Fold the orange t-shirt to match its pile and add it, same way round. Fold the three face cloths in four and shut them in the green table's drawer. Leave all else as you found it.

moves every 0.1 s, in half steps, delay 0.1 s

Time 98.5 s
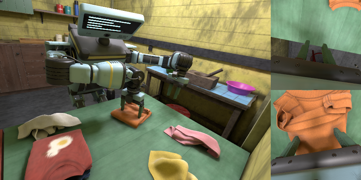C524 R507602399500600500587500451098e436541369 L566582424489599491435500576036e571547503

R495504502500466500500
R495504502500464500500
R495502502500464500500
R495504502500464500500
R495504502500464500500
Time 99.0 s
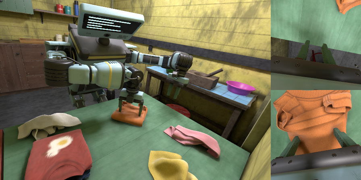C524 R505602400500600500599500485098e435542368 L566582424489599491435500576036e571547503

R495504502500466500500
R495504502500464500500
R496502503500464500500
R497504501500464500500
R497504501500464500500
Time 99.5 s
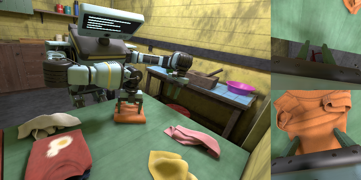C524 R504602400500600500599500514098e434543368 L566582424489599491435500576036e571547503

R496502503500464500500
R496504503500464500500
R496504500500464500500
R496504500498464499500
R497504501498464499500
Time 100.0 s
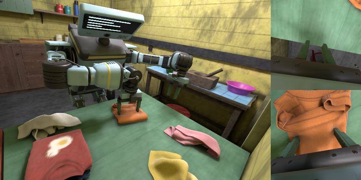C524 R503602401500600500587500548098e433544367 L566582424489599491435500576036e571547503

R497502501500468500500
R497504501502474501500
R497504501500482500500
hold
hold
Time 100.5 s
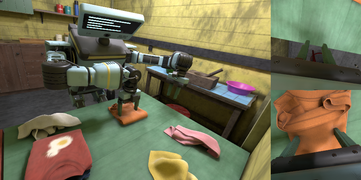C524 R503602401500600500576500564098e433545367 L566582424489599491435500576036e571547503

hold
R499492497 L496500498
R497480496502500501494 L494500495
R498470495502504501500 L488500492
R497464492500506500496 L483500489
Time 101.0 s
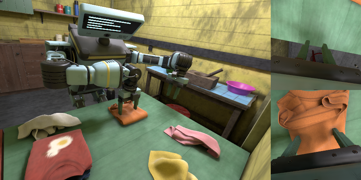C524 R503598400500600500577500564092e433543367 L564582423489599491435500576036e571547502

R496470489500514500497 L480500487
R496482487500522500496 L480500486500500500497
R497486485500524500500 L479502485500500500497
R497488485500524500495e487484495 L479502485
R495490484500526500500e487486495 L478502486
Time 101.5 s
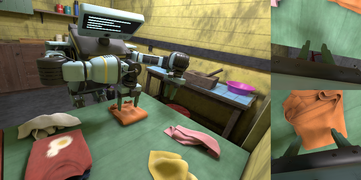C524 R502593397500600500587500550080e431541366 L559583419489599491435500576033e570547499

R493490483500526500495 L478502486
R495492484502524501500 L479502485
R495492484500524500494 L480502486
R496492482500526500500 L480502486
R495494484500526500495 L478502486
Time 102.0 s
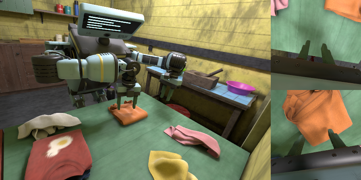C524 R500590392500600500597500525068e427538365 L553583415489599491435500576033e568547494

R495496484500524500500 L478502486
R497496485500524500495 L478502486e495492484
R498498486500524500500 L479504485
R498498486500526500496e492490498 L479502485501500498500
R498498486500526500500e494490499 L477502484501502498500
